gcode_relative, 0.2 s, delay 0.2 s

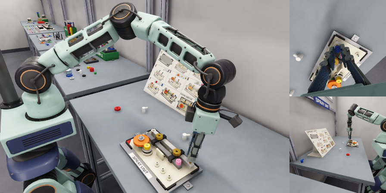R 383 -424 77, -9 8 -99, -71 -71 0, 17. Base. Camera 15 -713 525, 48 74 -47, 84 -55 -1

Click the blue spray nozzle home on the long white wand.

G91 G1 X1.1 Y-0.1 Z-5.5 A0.0 B0.0 C0.0 S0.0
